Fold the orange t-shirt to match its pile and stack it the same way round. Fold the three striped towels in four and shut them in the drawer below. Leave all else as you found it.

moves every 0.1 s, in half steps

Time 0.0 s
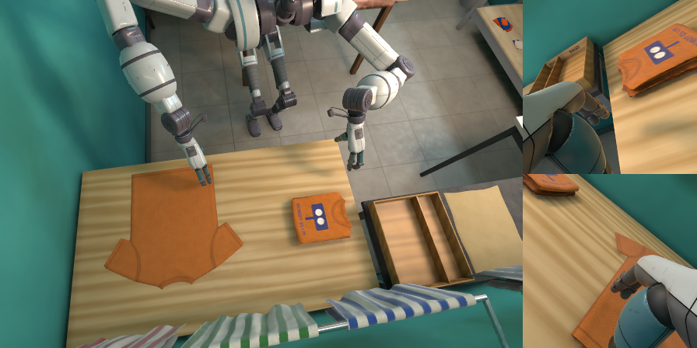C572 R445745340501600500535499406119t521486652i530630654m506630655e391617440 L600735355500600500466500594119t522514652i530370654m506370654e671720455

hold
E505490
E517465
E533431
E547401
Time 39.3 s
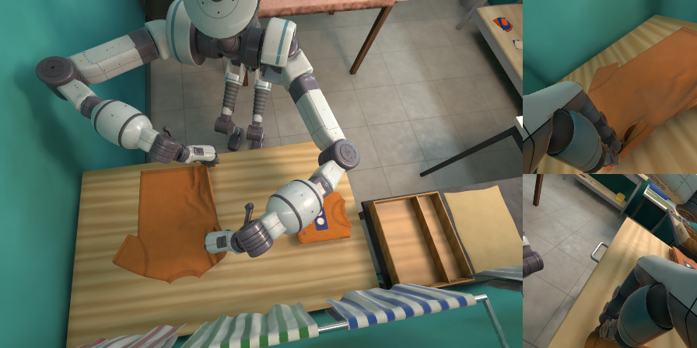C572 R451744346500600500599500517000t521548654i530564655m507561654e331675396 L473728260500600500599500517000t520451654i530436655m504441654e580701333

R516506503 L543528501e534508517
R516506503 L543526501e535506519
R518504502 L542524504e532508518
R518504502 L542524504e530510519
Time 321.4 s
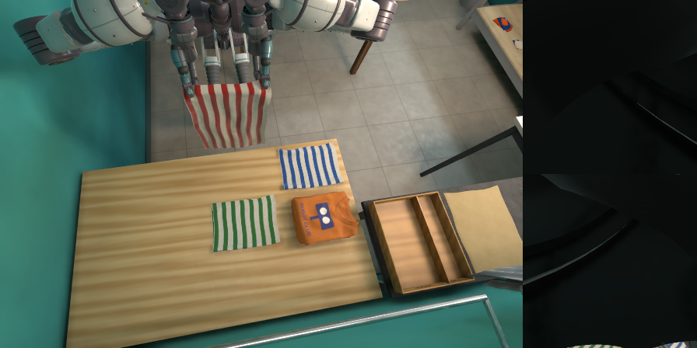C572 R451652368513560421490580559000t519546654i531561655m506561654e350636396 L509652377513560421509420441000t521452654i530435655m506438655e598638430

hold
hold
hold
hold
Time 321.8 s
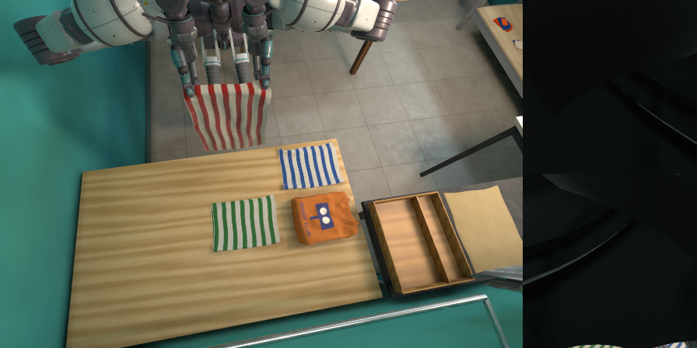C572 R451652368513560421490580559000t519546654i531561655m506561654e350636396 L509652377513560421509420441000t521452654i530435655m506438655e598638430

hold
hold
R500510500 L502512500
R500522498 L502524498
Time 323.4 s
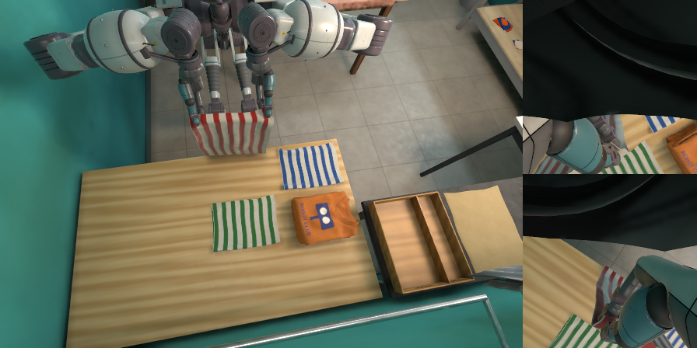C572 R454667351513560421490580559000t519546654i531561655m506561654e351644391 L511667360513560421509420441000t521452654i530435655m506438655e599648426

R504514460e507510491 L506514462500500500500
R504516462e507512491 L505516464
R503518464e505512491 L505518464e495508493
R505520466500500500500e505512491 L505520464e497510493
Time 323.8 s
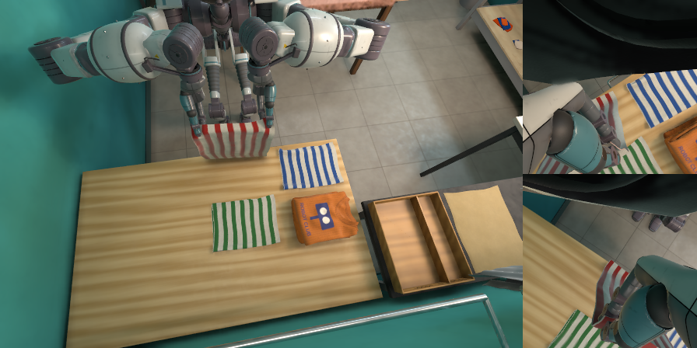C572 R455671343513560421490580559000t519546654i531561655m506561654e352647389 L512671352513561421509420440000t521452654i530435655m506438655e598650424

R505522466e505512491 L505522466500500500500e497510493
R505524466502500500500e507514491 L507524467e499514492
R503526466e505514491 L507524467e495514491
R503526466 L507526469e495512491
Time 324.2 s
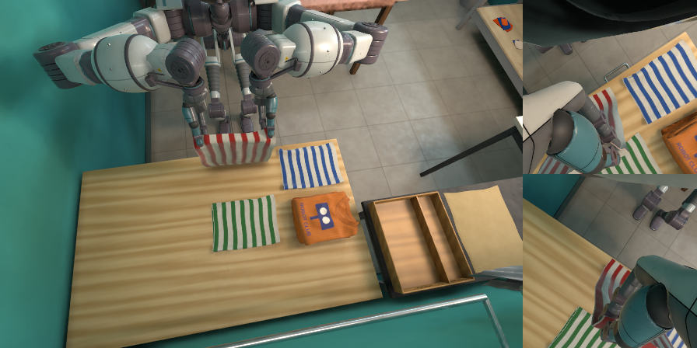C572 R456676337512561422490579560000t519546654i531561655m506561654e354649387 L514676346513561422509421440000t521452654i530435655m506438655e597652422

R505526468 L505526468
R505526468 L505526468500500500500
R505528468 L505528468
R503528468 L507528469
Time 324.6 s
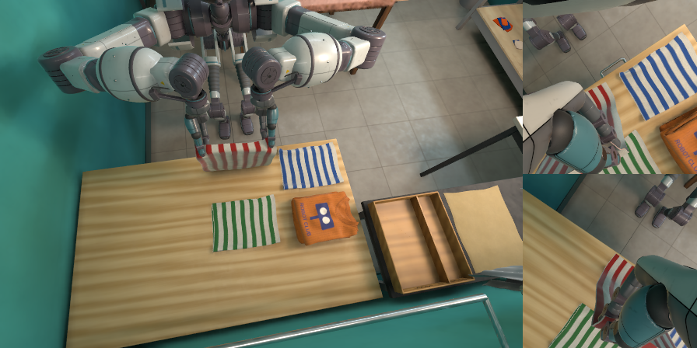C572 R458681330512561422490579560000t519546654i531561655m506561654e356652385 L515681339513561422510421440000t521452654i530435655m506438655e596655420

R503528468 L505528470500500500500
R503528470502500498500 L504528472
R505528470 L505528470
R505528470 L507528471502500500500
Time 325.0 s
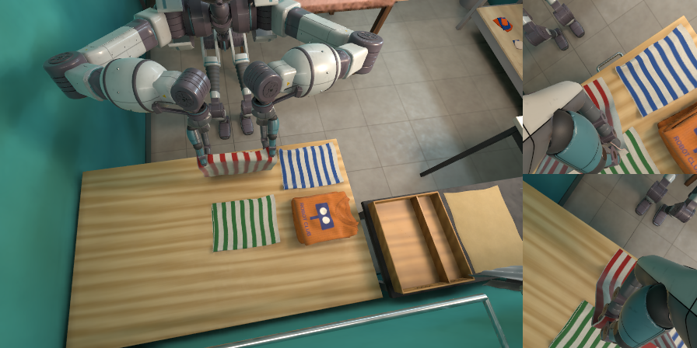C572 R458687324513562423490578561000t519546654i531561655m506561654e357656383 L516687333513561422509421439000t521452654i530435655m506438655e595659418

R505530470e509508493 L507528471
R503530470 L507530471e495508493
R503528470500500500500 L505530470
R503528470502500500500 L505528470500500500500
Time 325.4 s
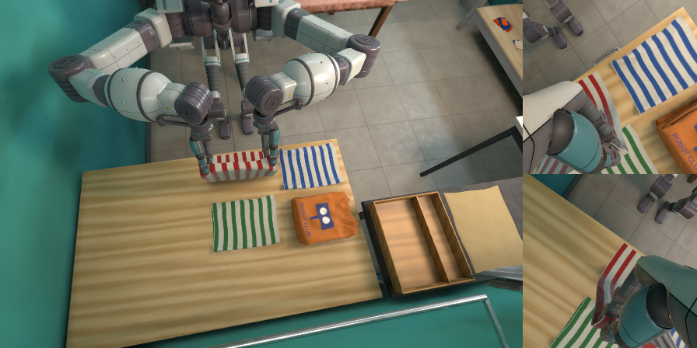C572 R459693318513562423490578561000t519546654i531561655m506561654e359658382 L517693327513562423510422439000t521452654i530435655m506438655e594661416

R503530470 L505532470502500500500
R505532470 L507532471
R504532472 L506532473
R504532474502500500500 L504530474500500500500
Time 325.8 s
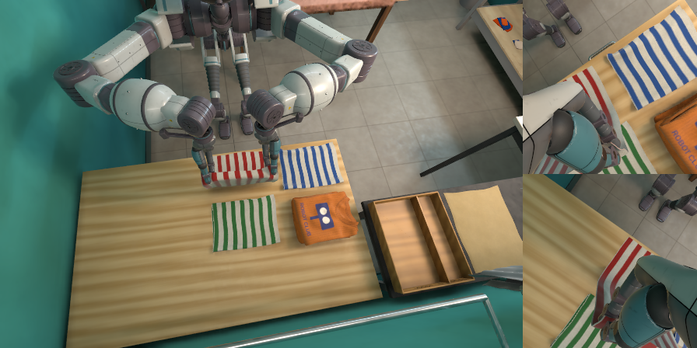C572 R460699312513563423490578562000t519546654i531561654m506561654e361661380 L518699321513563423510422438000t521452654i530435655m506438655e593665414

R502532476 L504530476
R502534476 L504532476502500502500
R501534478 L505536479
R503536480500500500500e507510495 L505534481502500500500e495514493
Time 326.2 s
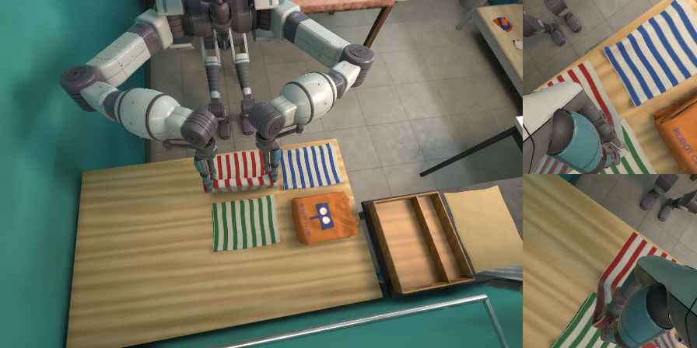C572 R461706308512564424490577563000t519546654i531561654m506561654e363665378 L518706317512564424510423437000t521452654i530435655m506438655e591668412

R503536482 L502536484e497510495
R500534486 L502536488
R499532492 L501532492
R501522494 L501522494
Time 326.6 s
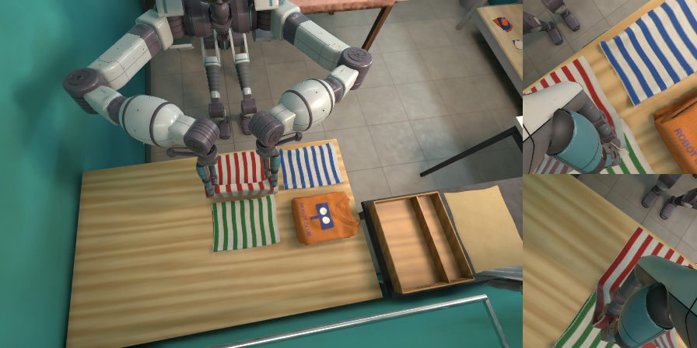C572 R461713305512564424490577563000t519546654i531561654m506561654e364667377 L519713314512565425510424436000t521452654i530435655m506438655e591671411

R500512498 L501512496
hold
hold
hold
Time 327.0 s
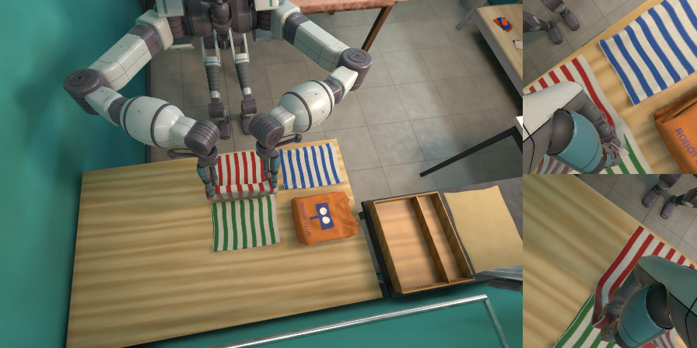C572 R461714305512564424490577563000t519546654i531561654m506561654e364668377 L519714314512564424510423436000t521452654i530435655m506438655e591672411

hold
hold
hold
hold
R498500510 L500500510
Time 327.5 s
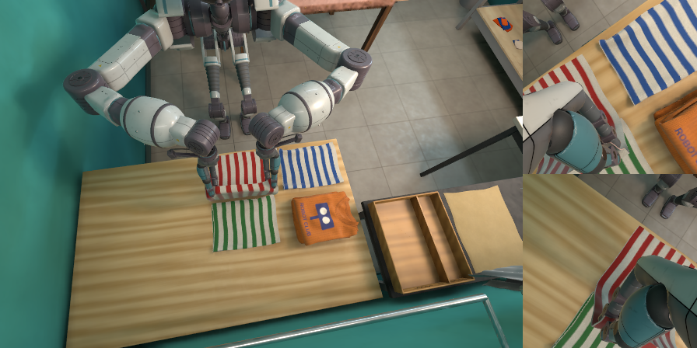C572 R461714305512564424490577563000t519546654i531561654m506561654e364668377 L519714314512564424510423436000t521452654i530435655m506438655e591672411

R497500522 L499500522
R495502534 L499502534
R494502538 L498502538
R494504540 L498504540
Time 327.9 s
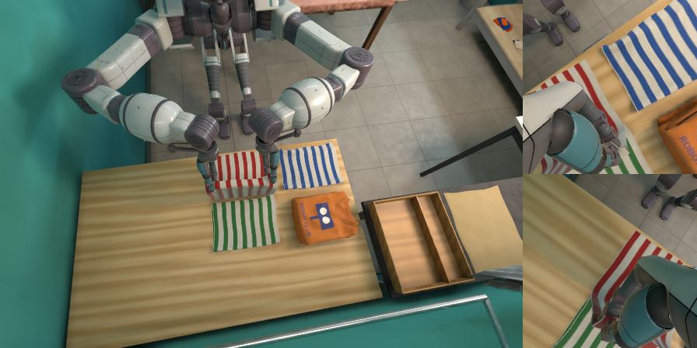C572 R461714311512564424490577563000t519546654i531561654m506561654e361669378 L518714320512564424510423437000t521452654i530435655m506438655e593672413

R494504540502500500500e482494509 L496504538e516496515
R494506538 L496508538
R495506536 L497508536
R495510536 L497510534
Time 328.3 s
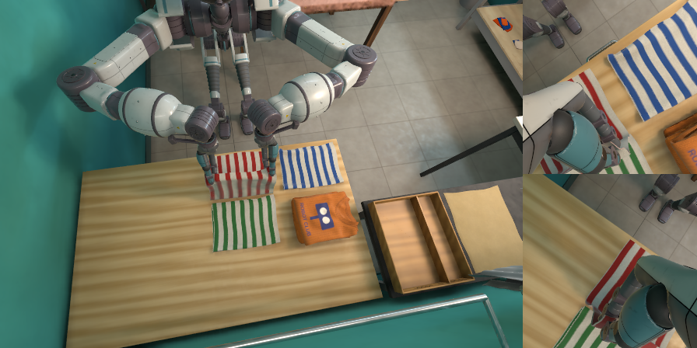C572 R460715318512564424490577563000t519546654i531561654m506561654e358668380 L517715327512564424510423437000t521452654i530435655m506438655e597672416

R493512533 L497512532
R493516531 L495518532
R493520529 L495522530
R495524530 L498526528
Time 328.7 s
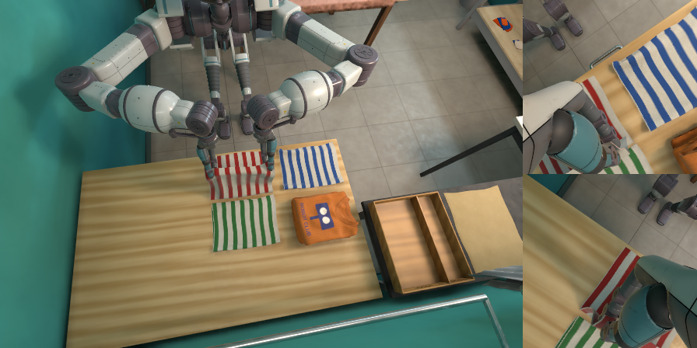C572 R459718325512564424489577563000t519546654i531561654m506561654e355670381 L516718334512564424510423437000t521452654i530435655m506438655e599674418

R496528528 L498530528
R496532528e487508506 L498534528e511510510
R494534527 L496534528e511508510
R494534527 L498534528
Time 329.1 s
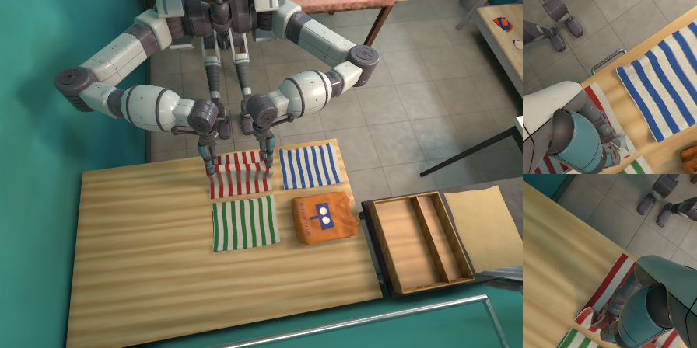C572 R458724331512564424490577563000t519546654i531561654m506561654e352672382 L515724339512564424510423437000t521452654i530435655m506438655e601676420

R494534527 L498534528
R496534528 L498532528
R496530528 L496530526
R494530527 L496528528
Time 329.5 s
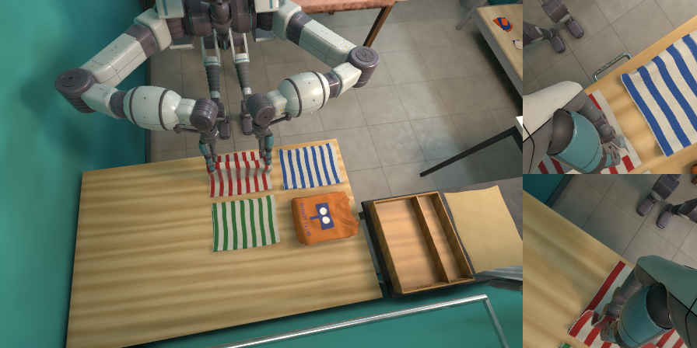C572 R457730336512564424490577563000t519546654i531561654m506561654e350675383 L515730344512564424510423437000t521452654i530435655m506438655e602679421

R494530527 L496530528502500500500
R494530527502500500500 L498530528
R496530526 L498530526
R496530526e495506503 L498530526502500500500
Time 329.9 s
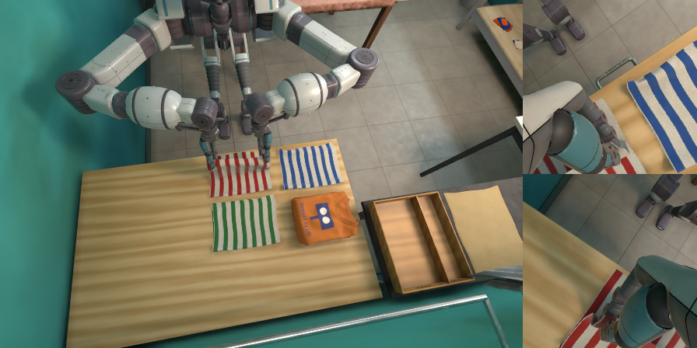C572 R456736342512565425489576564000t519546654i531561654m506561654e349678384 L514736350512565425510424436000t521452654i530435655m506438655e604682422

R494532527502500500500 L498530528
R493530529 L498530528
R493530529504500501500 L495530530504500501500
R495528530504500501500 L495528530e505506505
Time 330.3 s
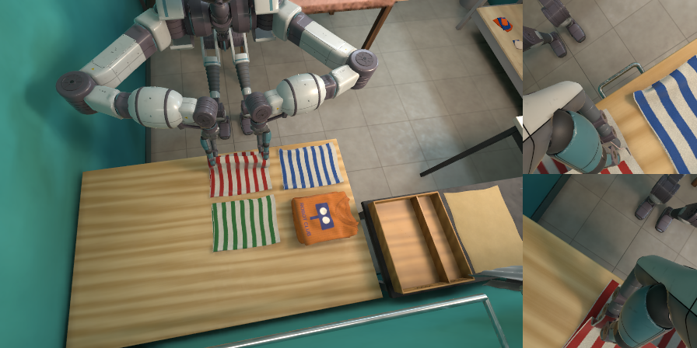C572 R455742347512565425489576564000t519546654i531561654m506561654e347680385 L513742355512565425510424435000t521452654i530435655m506438655e605685424

R493528531506502501500 L495526532504498501500
R493528529 L498528528506498501500
R495528521506500501500 L499528520506500501500
R499526508506500501500 L501526508506500501500
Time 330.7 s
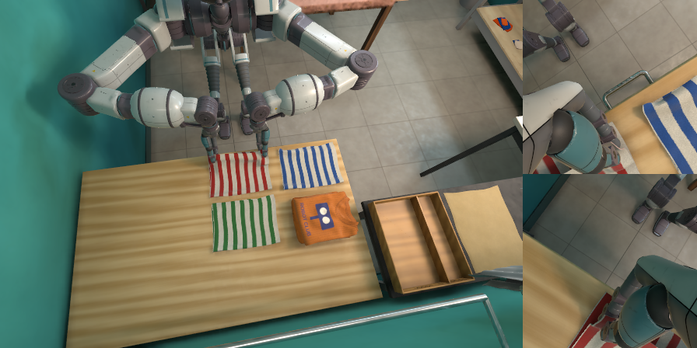C572 R454747353511568427489574567000t519546654i531561654m506561654e346683385 L512747361512568427511426433000t521452654i530435655m506438655e605687424

R500522498506500501500 L502522500
L503512496504500501500
R498506498
hold
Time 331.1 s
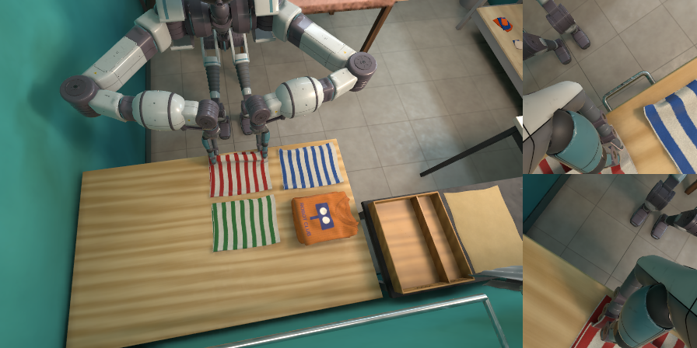C572 R454750353511569429489572568000t519546654i531561654m506561654e347684385 L512750360511569429511428431000t521452654i530435655m506438655e605688424

L500500500
hold
R498500498t503515495i499493497m501498498 Lt501485495i499510496m500504497
R498498498t503506497i499505501m500505500 L502498498t501495498i500502499m500496499
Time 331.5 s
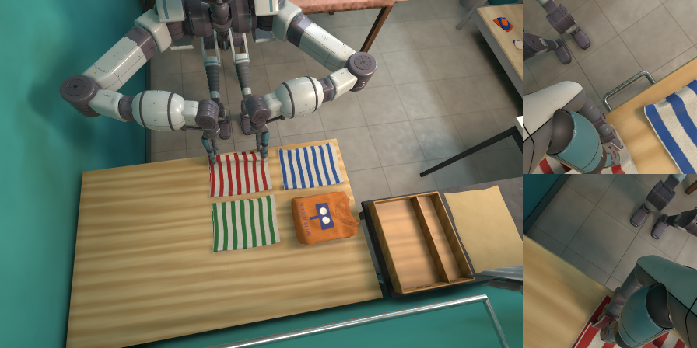C572 R454750353511569429489572569000t519546654i530561654m506561654e347684385 L512750360511570429511428431000t521452654i530434655m506438655e605689424

R499494496t502496499i499512501m500514500 L502496498t500505499i500492499m500487500
R501494496t502493499i500516500m500514500 L503494496t500509500i500488500m500486500
R500496498t502491500i500511498m500512500 L502494498t500510500i500488500m500488500
R498498500t500495500i500508499m500505500 L502496500t500506500i500494500m500495500
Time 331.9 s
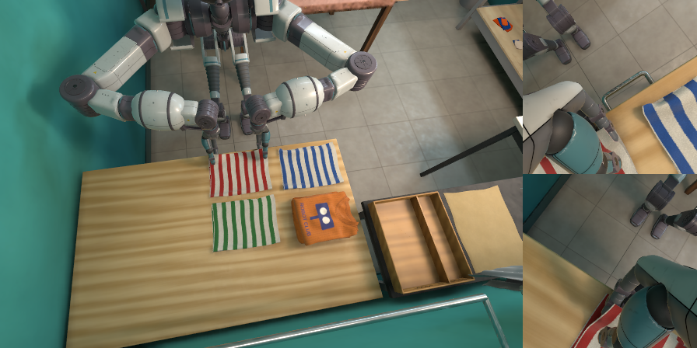C572 R454749352511569429489572569016t521539653i530575654m506576654e347684385 L512749360511570429511428431017t521461654i530423655m506423654e605688424

R493498503 L503498505
R487498506m500501501 L507500509
R483500507i500500501e482492511 L510500512
R480500509 L512500514
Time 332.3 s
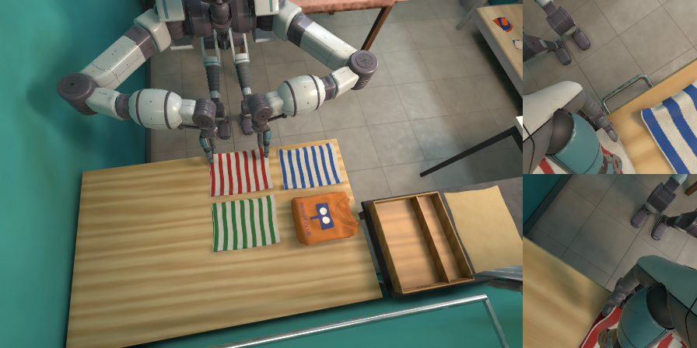C572 R451749353511569429489572569018t521538653i530578655m506577655e345684386 L514749362511570429511428431018t521462653i530423655m506423654e607688425

R480500511 L513500518
R478500515 L513500520
R476500514 L515500521
R476498514 L513498518
